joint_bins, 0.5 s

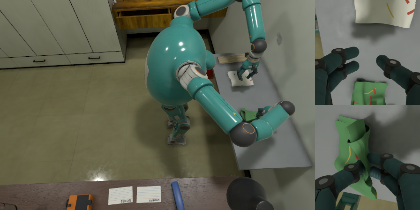R joints 65 84 -67 104 -74 67 -59, 422 -317 905, -1 29 -96, 0 -96 -29, 0, tips 0 -9 145, 12 7 146, -12 8 146. L joints 126 26 -107 97 -64 57 84, 393 -60 971, 6 -2 -100, 100 1 6, 24, tips 0 21 145, 12 -20 147, -12 -20 146. Torso joints 482. Base. Camera -124 -782 1840, -3 53 -85, 100 -2 -5

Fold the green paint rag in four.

109 133 134 110 157 116 87 0 128 128 128 128 128 128 128 128 128 128 128 128 128 128 128 128 50 128 128 128 128 128 128 128 128 128 128 128 128 128
